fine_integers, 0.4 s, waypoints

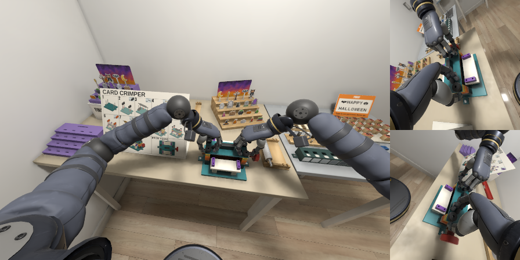R 494 -97 115, 0 -1 -100, 0 100 -1, 30, tips 16 24 124, 24 69 125, 6 69 125, -10 41 63, -22 40 57. L 475 52 114, 0 1 -100, -42 91 1, 31, tips 14 -23 124, 24 -70 125, 6 -70 125, -10 -40 64, -22 -40 56. Base. Camera 131 21 522, 72 18 -67, 25 -97 0
49363,-9659,11464,-10,-31368,179,2981,1575,2419,12407,2407,6925,12525,577,6875,12464,-984,4061,6329,-2157,4008,5698,47480,5177,11419,6692,-30692,-140,3115,1435,-2343,12438,2433,-6965,12519,614,-6951,12489,-973,-4026,6416,-2158,-3972,5638,0,0,0

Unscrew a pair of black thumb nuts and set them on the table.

49340,-9639,11458,-12582,-28756,76,2459,1457,2808,12407,2407,6427,12525,677,6556,12465,-957,4034,6610,-2065,3901,5985,47627,5211,11460,-6310,-30789,-29,2507,1534,-2836,12439,2357,-6572,12518,614,-6554,12489,-948,-4001,6536,-2072,-3867,5964,-8,0,-1
